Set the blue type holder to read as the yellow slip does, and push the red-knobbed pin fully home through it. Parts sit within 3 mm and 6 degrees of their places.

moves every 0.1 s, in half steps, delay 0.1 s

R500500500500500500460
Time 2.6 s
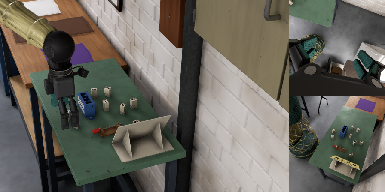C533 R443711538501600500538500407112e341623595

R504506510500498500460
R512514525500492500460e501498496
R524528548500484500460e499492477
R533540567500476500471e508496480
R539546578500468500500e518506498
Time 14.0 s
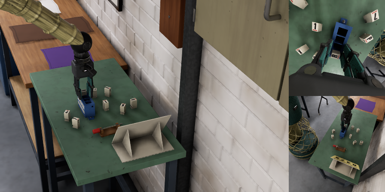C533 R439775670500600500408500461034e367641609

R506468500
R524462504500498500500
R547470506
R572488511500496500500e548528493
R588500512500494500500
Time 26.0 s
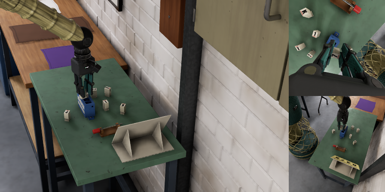C533 R442762656500600500416500445022e364634598

R503530511
R501522501501502499500
hold
hold
hold
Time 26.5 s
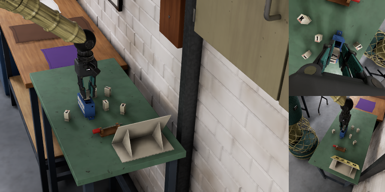C533 R444767660500600501408500461022e364637605

hold
R500502500
R499504501
R499506501497500500500
R499508501
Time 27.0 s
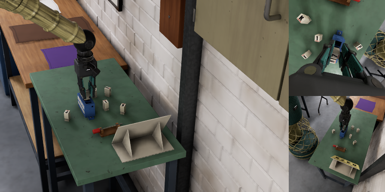C533 R444768660500600500408500461022e364637605

R499510501500500500500
R499512499
R500514500
R499512501
R499510501
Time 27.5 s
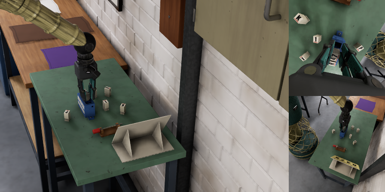C533 R444771660500600500408500461022e365638607

R499510501
R499510501
R499510501
R499506501
R499502501500500500511
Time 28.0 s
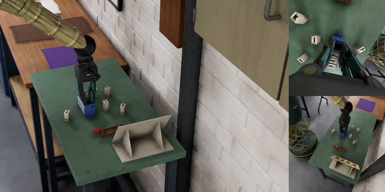C533 R444774660500600500408500461022e366639608

hold
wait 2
R500500500
hold
hold
R501480501500500500508
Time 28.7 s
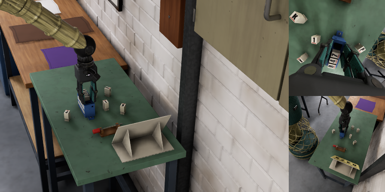C533 R443774660500600500408500461034e366640608

R507462501500496500500e497488480
R528462502500480500500
R554476504500460500500
R582502509500436500500
R596522512500418500500
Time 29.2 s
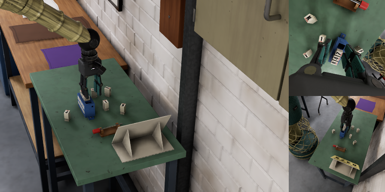C533 R450766661500600500415500447042e370639603

R595532510501414501500
R588534509500424500500
R565530507501448499500
R540520508501470499500
R518508504
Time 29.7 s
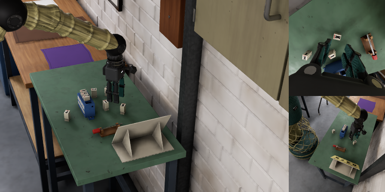C533 R474774663499600500468500405042e395656595

R504502501
R500500500500500500500
hold
hold
R497516500500502500500
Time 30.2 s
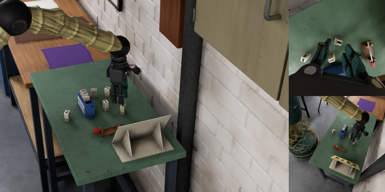C533 R476775664500600500474500403042e397658594

R497534500500506500500e510512504
R500540500e511516505
R500534500e509514505
R497520500e506508503
Re501502501
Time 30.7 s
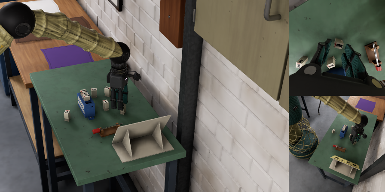C533 R476783664499600500471500404042e399661596

R500500500
R500500500499500499460
R500500500500500500460
R499498501500500500460
R500498500500500500472
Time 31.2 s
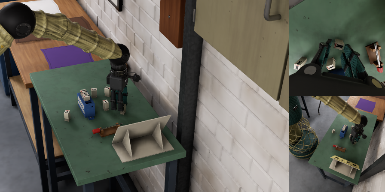C533 R476784664500600500471500404027e399662596

hold
hold
hold
hold
R491482497500490500500
R481466493500476500500
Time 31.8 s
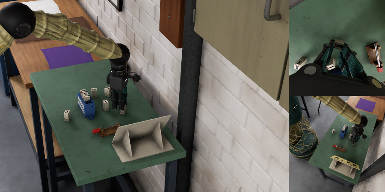C533 R476783664500600500472500404022e399662596

R469456489500444500500
R462460488500414500500e504474435
R462466488500402500500e512482426
R464470488499400501500e517492427
R463472490499400501500
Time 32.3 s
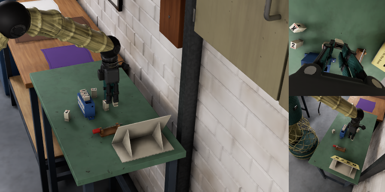C533 R467773661501600500540500408022e399655583

R464474491499400501500
R464476491499398501500
R463478490500398503500e522512433
R460476487500400503500e521514432
R457476484499404501500e517512436
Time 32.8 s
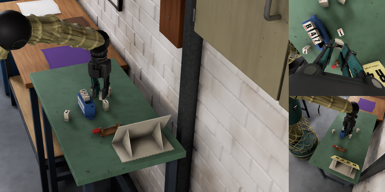C533 R457766658500600500598500482022e403655564

R450482486499418501500
R452494487500436500500
R469512492500466500500
R487524496500490503500
R497520500
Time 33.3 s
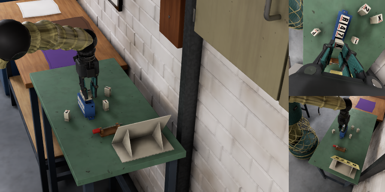C533 R446765654501600500592499539022e405656552

R500508500
hold
hold
hold
R500504503
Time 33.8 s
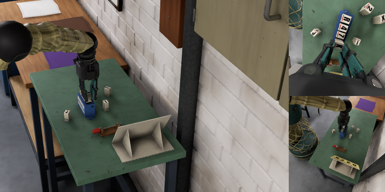C533 R446767654500600500592500539022e406658552

R500506503
R499508501
R499510501
R500510500
R500510500
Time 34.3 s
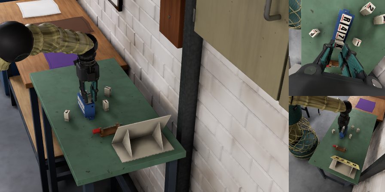C533 R446769654500600500592500539022e407658553

R500510500
R500510500
R500510500
R500512500
R500512500
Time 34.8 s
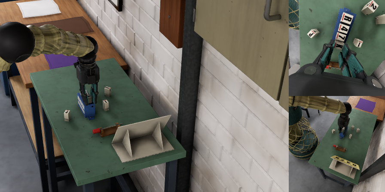C533 R446772654500600500592500539022e407659554

R500510500e504506498
R500506500e504506498
R500504500500500500511e501502499
hold
hold
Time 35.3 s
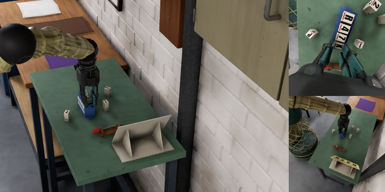C533 R446774654500600501592500539032e408660554

hold
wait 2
R500488497
R501480490499504499503
R505490469501526499500
R509506445500554500500e484478471
